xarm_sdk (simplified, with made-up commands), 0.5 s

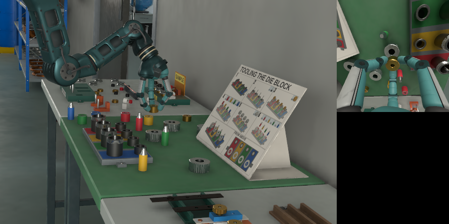R 462 57 913, 5 -3 -100, -79 62 -6, 27, tips 0 -22 152, 18 11 152, -19 11 152. Base. Camera -43 -1561 1296, 32 92 -23, 95 -31 6
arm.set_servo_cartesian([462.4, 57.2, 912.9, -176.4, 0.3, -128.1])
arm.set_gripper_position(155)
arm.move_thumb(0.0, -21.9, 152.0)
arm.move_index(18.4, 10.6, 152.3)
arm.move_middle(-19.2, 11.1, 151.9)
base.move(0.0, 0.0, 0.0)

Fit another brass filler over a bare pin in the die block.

arm.set_servo_cartesian([352.8, -13.1, 920.6, -176.4, 0.1, -149.6])
arm.set_gripper_position(70)
arm.move_thumb(0.0, -9.8, 146.7)
arm.move_index(1.6, 0.2, 143.5)
arm.move_middle(-4.9, 2.7, 144.6)
